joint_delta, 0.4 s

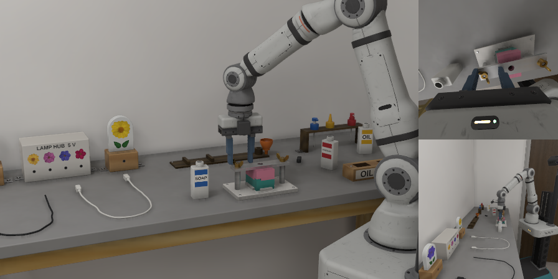R joints -9 13 114 0 53 43, 498 66 94, -1 0 -100, -57 -82 1, 45. Torso joints 523. Base. Camera -552 1331 613, 65 -71 -27, -74 -68 -1

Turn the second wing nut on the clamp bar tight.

R490503501502493513500 B500500500
